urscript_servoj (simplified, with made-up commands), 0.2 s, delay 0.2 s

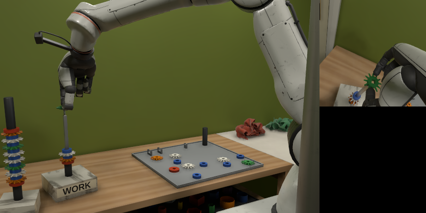R joints -45 18 86 -48 56 53, 600 439 262, 5 14 -99, 100 -8 3, 22, tips 24 37 154, 24 97 156, 9 63 94, -14 59 84, -31 58 76. Torso joints 460. Base. Camera -384 588 448, 89 -42 -19, -43 -90 -1
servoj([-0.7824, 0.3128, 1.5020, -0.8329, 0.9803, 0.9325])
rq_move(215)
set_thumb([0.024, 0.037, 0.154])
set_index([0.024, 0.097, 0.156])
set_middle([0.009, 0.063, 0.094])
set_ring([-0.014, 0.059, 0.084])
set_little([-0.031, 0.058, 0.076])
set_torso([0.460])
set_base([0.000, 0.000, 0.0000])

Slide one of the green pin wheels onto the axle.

servoj([-0.7842, 0.3203, 1.5213, -0.8392, 0.9498, 0.9656])
rq_move(221)
set_thumb([0.024, 0.039, 0.154])
set_index([0.024, 0.094, 0.155])
set_ring([-0.015, 0.059, 0.083])
set_little([-0.030, 0.058, 0.076])
